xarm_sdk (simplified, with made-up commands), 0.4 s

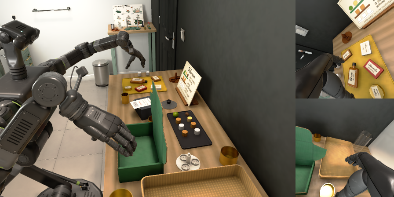R 474 -407 314, 7 23 -97, 96 -28 0, 96, tips 15 -12 123, 21 106 124, 4 106 125, -13 107 122, -28 104 102. L 491 486 163, -20 17 -97, -89 -44 11, 96, tips 15 12 123, 21 -106 124, 4 -106 125, -13 -107 122, -28 -104 102. Base. Camera 577 -878 731, -1 86 -51, 100 -1 -3
right.set_servo_cartesian([473.8, -407.5, 314.3, 179.9, -13.7, 73.6])
right.set_gripper_position(850)
right.move_thumb(15.0, -12.0, 123.1)
right.move_index(21.1, 105.6, 124.2)
right.move_middle(4.0, 106.3, 125.3)
right.move_ring(-12.5, 106.7, 121.6)
right.move_little(-28.1, 104.4, 102.2)
left.set_servo_cartesian([491.2, 486.0, 162.9, 173.5, 13.7, -65.2])
left.set_gripper_position(850)
left.move_thumb(15.1, 12.0, 123.1)
left.move_index(21.1, -105.6, 124.2)
left.move_middle(4.0, -106.2, 125.3)
left.move_ring(-12.5, -106.9, 121.5)
left.move_little(-28.1, -104.4, 102.2)
base.move(0.0, 0.0, 0.0)

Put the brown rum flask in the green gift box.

right.set_servo_cartesian([474.0, -407.5, 314.1, 179.9, -13.7, 73.6])
left.set_servo_cartesian([495.6, 504.7, 143.8, 174.7, 10.8, -53.8])
left.set_gripper_position(670)
left.move_thumb(15.3, -2.9, 123.9)
left.move_index(21.0, -90.3, 125.2)
left.move_middle(4.0, -90.9, 125.3)
left.move_ring(-12.4, -91.2, 121.6)
left.move_little(-28.0, -95.9, 106.5)
